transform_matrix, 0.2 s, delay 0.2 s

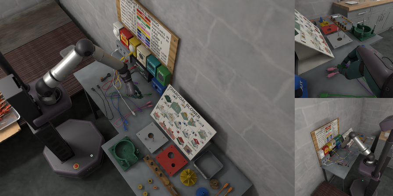R 553 -278 105, 43 -44 -78, -72 -69 -1, 0, tips 16 37 124, 16 57 125, 7 45 63, -10 43 56, -22 42 51. Base. Camera 27 -1000 1634, 32 39 -87, 79 -61 1
matrix: 0.537 -0.724 0.434 0.553 -0.572 -0.690 -0.443 -0.278 0.620 -0.010 -0.784 0.105; gripper: 0.000; thumb: 0.016 0.037 0.124; index: 0.016 0.057 0.125; middle: 0.007 0.045 0.063; ring: -0.010 0.043 0.056; little: -0.022 0.042 0.051
base: 0.000 0.000 0.000

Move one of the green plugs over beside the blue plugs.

matrix: 0.310 -0.918 0.249 0.497 -0.722 -0.397 -0.567 -0.297 0.619 -0.004 -0.786 0.100; thumb: 0.017 0.048 0.121; index: 0.018 0.045 0.121
